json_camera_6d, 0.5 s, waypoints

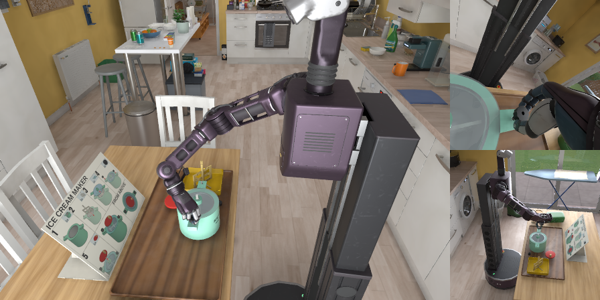R -120 247 1052, 3 83 56, 71 37 -60, 21, tips 13 23 104, 20 56 105, 6 55 105, -9 36 47, -18 35 43. Base. Camera 956, -2 -83 -56
{"arm": {"position": [-0.120, 0.247, 1.052], "rotation": [0.703, -0.417, 0.576, 0.710, 0.372, -0.598], "gripper": 0.021, "thumb": [0.013, 0.023, 0.104], "index": [0.020, 0.056, 0.105], "middle": [0.006, 0.055, 0.105], "ring": [-0.009, 0.036, 0.047], "little": [-0.018, 0.035, 0.043]}, "base": [0.000, 0.000, 0.000]}

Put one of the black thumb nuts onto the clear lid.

{"arm": {"position": [-0.120, 0.255, 1.057], "rotation": [0.703, -0.416, 0.577, 0.710, 0.373, -0.597], "gripper": 0.006, "thumb": [0.014, 0.033, 0.101], "index": [0.019, 0.051, 0.104], "middle": [0.005, 0.051, 0.104], "ring": [-0.009, 0.036, 0.047], "little": [-0.018, 0.035, 0.043]}, "base": [0.000, 0.000, 0.000]}
